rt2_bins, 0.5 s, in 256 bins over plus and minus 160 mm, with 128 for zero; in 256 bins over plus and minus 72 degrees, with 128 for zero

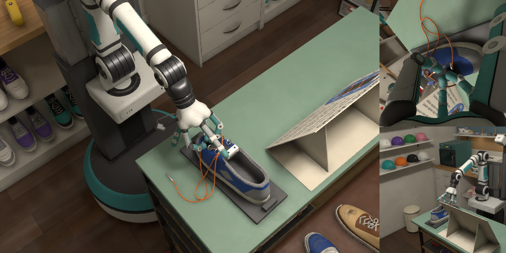R 574 -14 99, 52 1 -85, -15 98 -8, 13, tips 0 -15 133, 113 -37 129, 8 12 132, -8 11 132, -112 -37 130. Base. Camera 1087 -420 1114, -48 33 -81, 66 75 -8

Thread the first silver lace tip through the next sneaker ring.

0 132 127 118 130 129 126 234 128 128 128 128 128 128 128 128 128 128 128 128 128 128 128 128 128 128
